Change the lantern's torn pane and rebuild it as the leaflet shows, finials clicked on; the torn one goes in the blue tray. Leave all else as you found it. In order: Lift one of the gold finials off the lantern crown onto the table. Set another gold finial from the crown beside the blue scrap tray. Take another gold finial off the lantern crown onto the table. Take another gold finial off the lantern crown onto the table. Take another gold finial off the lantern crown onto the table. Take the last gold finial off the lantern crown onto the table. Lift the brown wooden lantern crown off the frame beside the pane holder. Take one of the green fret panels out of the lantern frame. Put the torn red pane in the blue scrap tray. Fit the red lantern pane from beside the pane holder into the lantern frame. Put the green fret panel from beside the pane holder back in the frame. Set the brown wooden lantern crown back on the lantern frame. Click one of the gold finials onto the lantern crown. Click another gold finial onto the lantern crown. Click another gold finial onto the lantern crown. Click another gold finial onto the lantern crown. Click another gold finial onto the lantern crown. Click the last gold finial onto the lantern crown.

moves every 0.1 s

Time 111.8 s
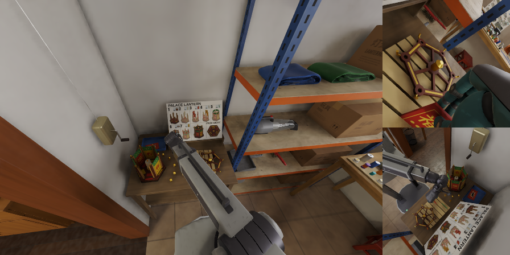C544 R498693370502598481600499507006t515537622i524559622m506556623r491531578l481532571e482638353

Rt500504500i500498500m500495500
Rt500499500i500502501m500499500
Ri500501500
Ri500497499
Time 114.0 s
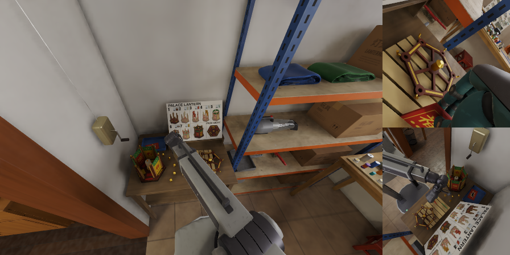C544 R498693370502598481600500507003t515536622i524554621m506555623r491531578l481532571e482638353

Rt501507498i499499500m500497499r500499497l501500498
Rr500499496l502499496
Rt500506498i500498499r500499496
Ri500497499r500499496l502499496
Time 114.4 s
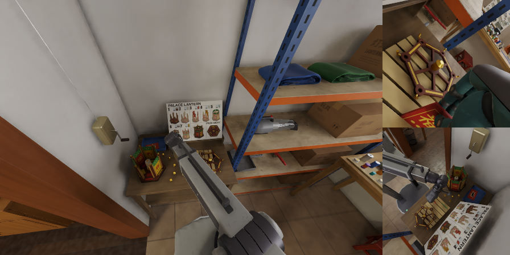C544 R498693370502598481600500507001t515538622i523555621m507554623r492530575l483531567e482638353

Rr500499496l501500497
R501498501m499497499r500499496l501500497
R501496501r500499496l501500498
R501491501
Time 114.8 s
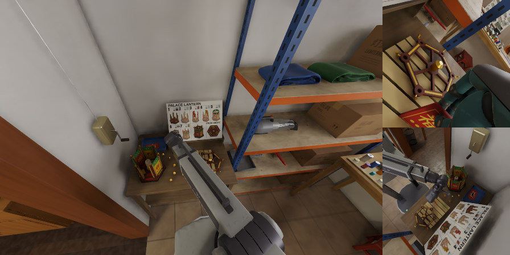C544 R498691370502598481600500507001t515538622i524554621m506554623r492529571l483531563e482637353

R501485501r500500497l501500498
R501482501
R502484500
R502490500r500500497
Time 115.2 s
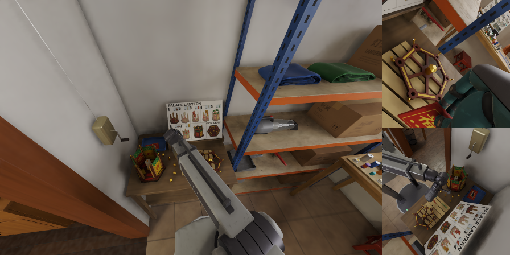C544 R498685370502598481600500507001t515538622i524554621m506554623r492529569l483531561e483632353

R501495501
hold
hold
R501499501
R500490501500496500500
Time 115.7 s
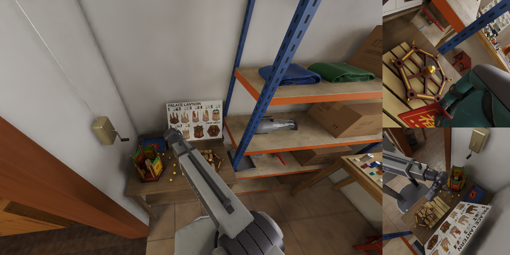C544 R498684370502598481600500507001t515538622i524554621m506554623r492529568l483530561e483631353

R499480500499490499500
R497470499499486499500
R496463499499483499500
R495460499500481499500
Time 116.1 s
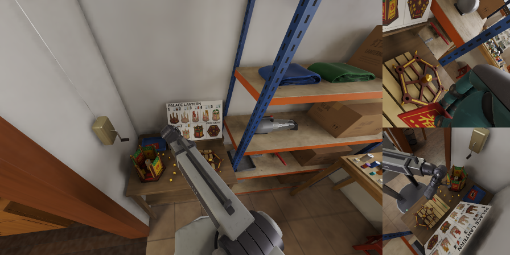C544 R497672370507598481597498525001t515538622i524554621m506554623r492529568l483530560e481622348

R494460498500481499500
R493460498499481499500
R493459498499481499500
R493458499499481499500
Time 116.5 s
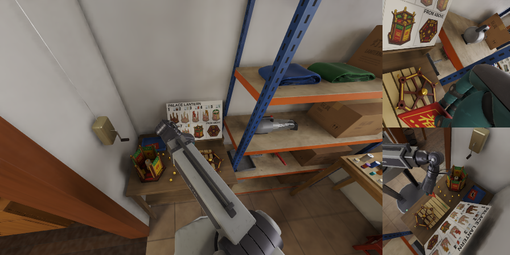C544 R494655369513598483586498551001t515538622i524554621m506554623r492529568l483530560e480608340

R493456499499481499500
R490456498499481499500
R488456496500482499500
R484456495500481499500
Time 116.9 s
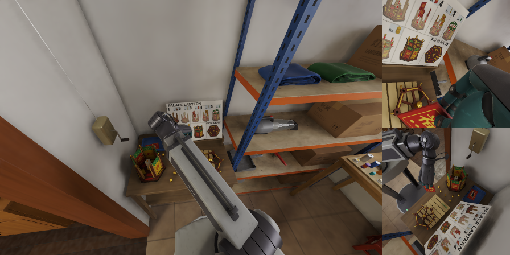C544 R489636367519597486569497573001t515538622i524554621m506554623r492529568l483530560e479593333

R479457494499481499500
R471461492499482499500
R464466490499482499500
R457477488499482499500
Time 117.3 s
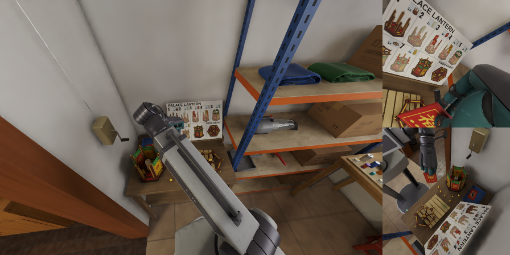C544 R477619364524597491547496588001t515538622i524554621m506554623r492529568l483530560e472580326

R452486486499482499500
R449496485499483499500
R448503486499484499500
R449510486499486500500
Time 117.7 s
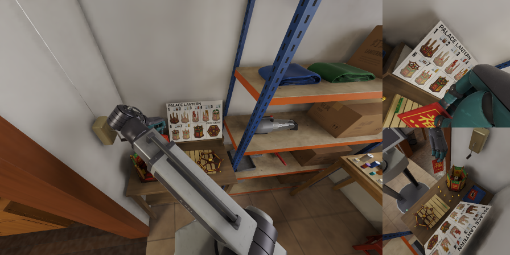C544 R459616358528596496526496597001t515538622i524554621m506554623r492529568l483530560e458577318

R451516486498486500500
R453523487498486500500
R456529488499487500500
R460534488499488500500
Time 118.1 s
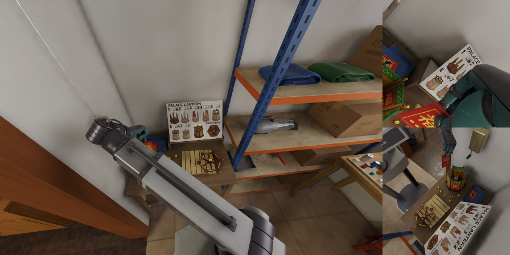C544 R436625352531595501503498600001t515538622i524554621m506554623r492529568l483530560e444584312

R464537490499489500500
R471538492499490500500
R481536495499491500500
R491532498499494501500
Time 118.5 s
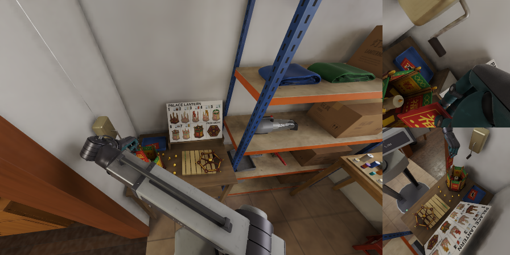C544 R424641348532595505488499599001t515538622i524554621m506554623r492529568l483530560e437596308

R498524500499498501500
R501514501
hold
hold
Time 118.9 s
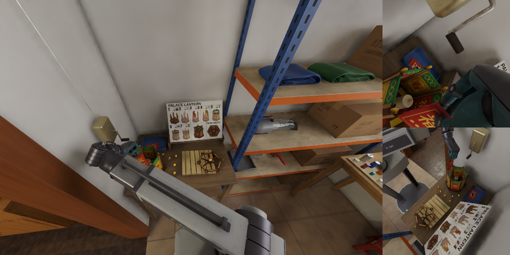C544 R423647347531595505487499599001t515538622i524554621m506554623r492529568l483530560e437602307

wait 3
R501499502
hold
R501500502
hold
hold
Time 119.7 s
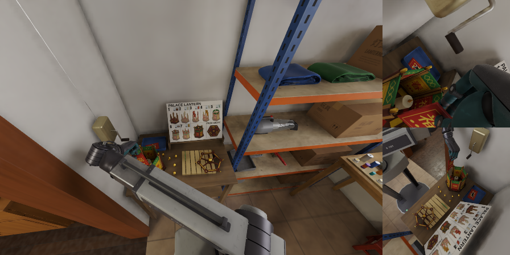C544 R423647348531595505487499599001t515538622i524554621m506554623r492529568l483530560e437602308

R500501501
R500503501
R500504501
R501504502
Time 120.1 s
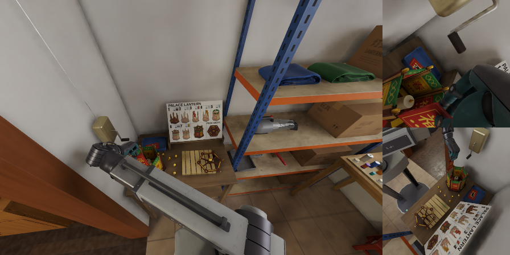C544 R422648348531595505487499599001t515538622i524554621m506554623r492529568l483530560e437603308

R501503502t500504498m500496498
R500502501
R499501501
R499501501
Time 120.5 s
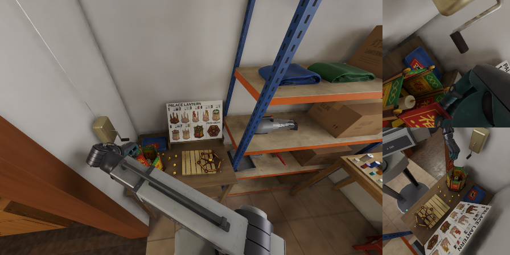C544 R422649348531595505487499599001t515538621i524554621m506553622r492529568l483530560e436604308

R501501501500500502500
R504502501499500504500
R507504502499500506500
R509505502499500507500t500505499m500498499
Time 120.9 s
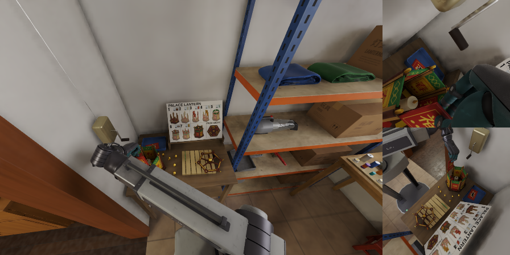C544 R423651348526596504487500599001t515538621i524554621m506553622r492529568l483530560e440604308

R507503502499500505500
hold
R501500501500500501500
hold
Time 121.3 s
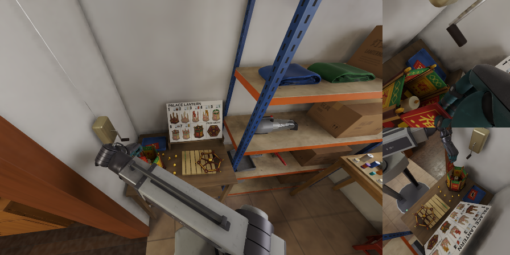C544 R424652348522598503487500599001t515538622i524554621m506554622r492529568l483530560e443605308

R501500501
R501503502
R501509502499500501500
R502519501
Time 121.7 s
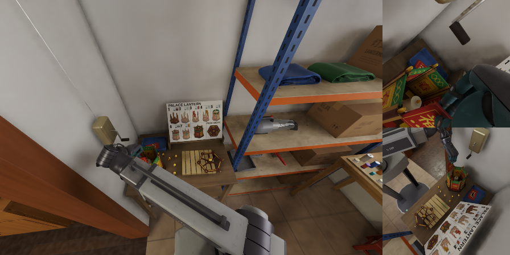C544 R424655348521598503487500599001t515538622i524554621m506554622r492529568l483530560e443606308

R502527501
R501532501
R500535501
R500535501
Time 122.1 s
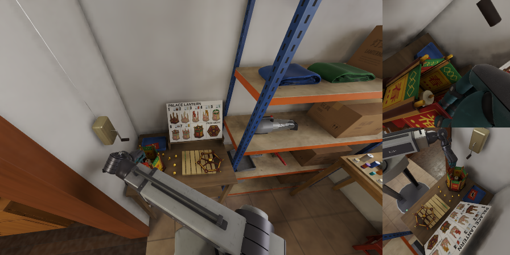C544 R424669348521598503487500599001t515538622i524554621m506554622r492529568l483530560e444617308

R501535501
R501534501
R501531501
R501524501
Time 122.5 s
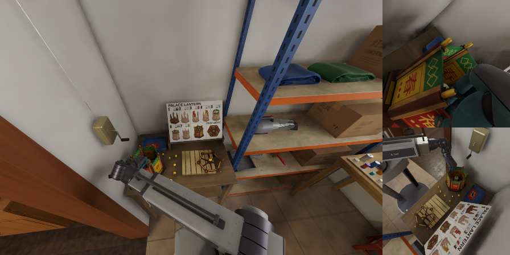C544 R424683348521598503487500599001t515538622i524554621m506554622r492529568l483530560e443629308

R501517501
R501510501
R501504501500500501500
R501501501
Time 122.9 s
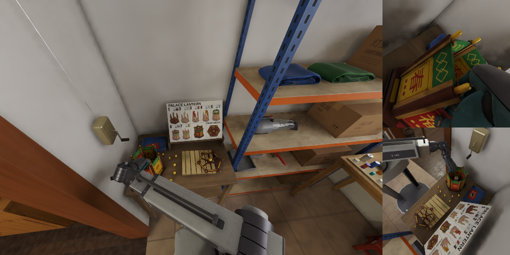C544 R424687348520598503487500599001t515538622i524554621m506554622r492529568l483530560e444633308

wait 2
Rt500504499m500498499r500500499
Rt500501500i500499500m500499500
Rt500499500i500501500m500501500r499500500l499500500
Rr499500500l499500500
Ri500501500r500500499l501500500
Rt500499500i500501500m500501500r501500500l501500500
Rt500497500i500503501m500503500
Rt500495500i500506501m500507500r500500503l500500502
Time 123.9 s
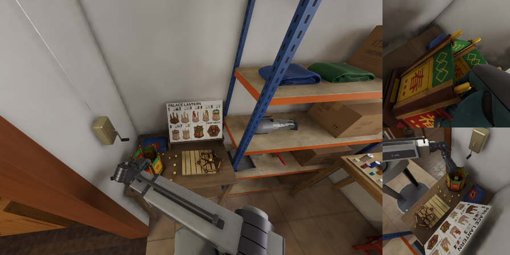C544 R424687348520598503487500599005t515535622i524556621m506556623r493529568l483530560e444633308

Rt500496500i500506501m500507500r499500504l500501506
Rt500498500i500505501r499500505l500501505
Rr499501503
Rr500501503l500501502
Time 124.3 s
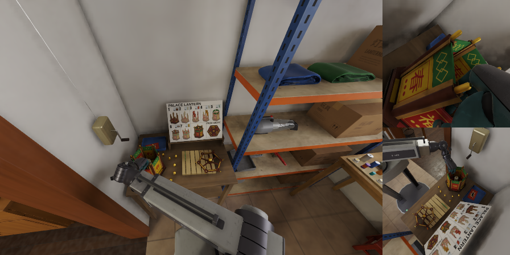C544 R424687348520598503487500599016t515532622i524562623m506563623r492529574l482531565e444633308

R501498501r500501503l500501502
R501486501l500501502
R501472501r500501502l500501504
R501459501500501500500
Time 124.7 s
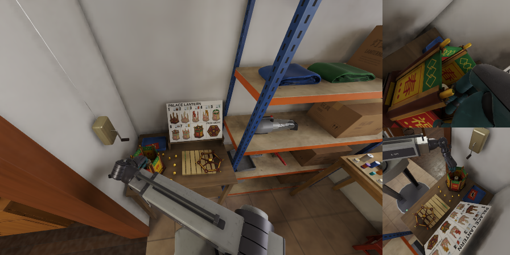C544 R424679348520598503487500599016t515532622i524563623m506563623r492531577l482532569e444628308

R503454502500503500500
R512462504501509501500
R523476506501515501500l500500501
R532488508501518502500
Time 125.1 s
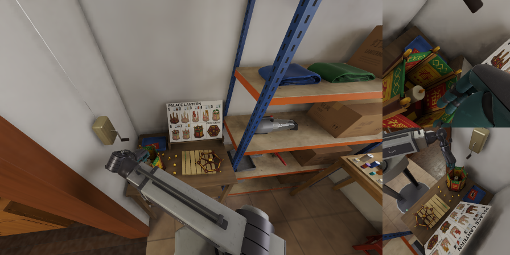C544 R431665349519598501502499600016t515532622i524563623m506563623r492531578l482532570e446616309

R537496510502518502500
R540499511502519501500
R538499512502519501500
R537500515501519501500
